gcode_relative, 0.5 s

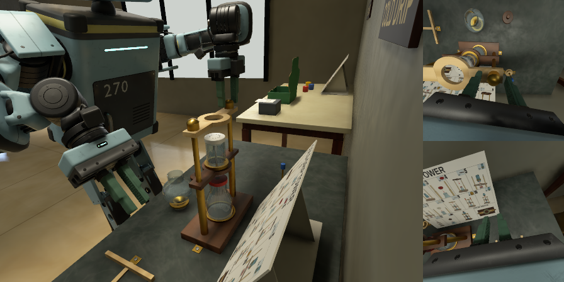R 473 -345 281, 64 0 -76, 0 -100 0, 18. L 455 49 359, 0 -1 -100, 19 98 -1, 50. Base. Camera 760 -548 519, -49 78 -39, 86 50 -7

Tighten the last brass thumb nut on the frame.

T2 G91 G1 X0.2 Y-0.1 Z19.6 A0.4 B0.5 C51.8 S50.0
